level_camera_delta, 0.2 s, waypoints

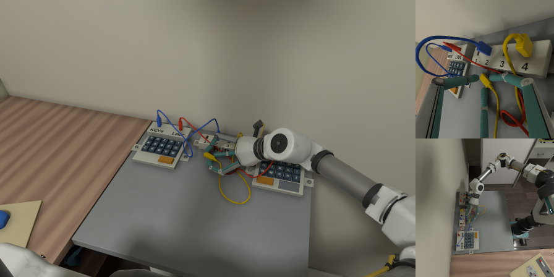R 1 657 655, -62 60 50, 47 80 -37, 26, tips 0 -20 200, 17 8 199, -17 8 199. Base. Camera 673, -1 67 75, 100 2 0

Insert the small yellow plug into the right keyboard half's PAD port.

R500502500500500500475t500506500i492497497m508497497 B500500500
